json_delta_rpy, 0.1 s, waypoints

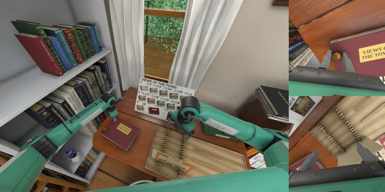R 401 -201 222, 1 0 -100, -84 -54 -1, 110. L 618 190 65, -1 0 -100, -87 -49 1, 31. Base. Head -6 45. Camera 138 20 776, 70 -9 -71, -10 -99 2

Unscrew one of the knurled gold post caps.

{"right": {"position": {"x": -0.1, "y": -0.1, "z": -0.2}, "rotation": {"roll": 0.4, "pitch": 0.2, "yaw": 0.4}}, "left": {"position": {"x": 0.0, "y": -0.2, "z": 0.2}, "rotation": {"roll": -0.2, "pitch": -0.2, "yaw": -37.6}}, "base": {"forward": 0.6, "left": -0.3, "turn_left": 0.0}, "head": {"pan": -0.1, "tilt": 0.2}}
